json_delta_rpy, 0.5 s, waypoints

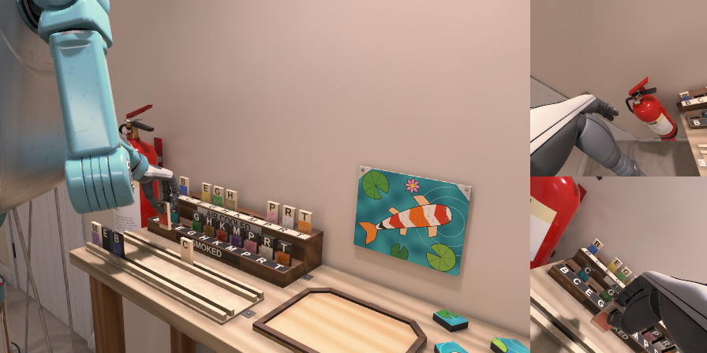R 317 -285 129, 17 -11 -98, 81 -55 21, 4, tips 15 37 124, 21 55 125, 4 57 125. L 409 -20 442, 0 0 -100, -100 0 0, 96, tips 15 12 123, 21 -106 124, 4 -106 125. Base. Camera -699 -619 489, 96 8 -26, 9 -100 3

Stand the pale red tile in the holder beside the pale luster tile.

{"right": {"position": {"x": 52.9, "y": -95.7, "z": 40.2}, "rotation": {"roll": 0.3, "pitch": 0.7, "yaw": -0.3}, "grip": 0.00, "thumb": {"thumb_x": 2.1, "thumb_y": 16.8, "thumb_z": -5.9}, "index": {"index_x": -1.1, "index_y": -10.9, "index_z": -4.1}, "middle": {"middle_x": 0.3, "middle_y": -4.7, "middle_z": -2.0}}, "left": {"position": {"x": 0.1, "y": -0.2, "z": 0.5}}, "base": {"forward": -0.1, "left": 0.1, "turn_left": 0.0}}
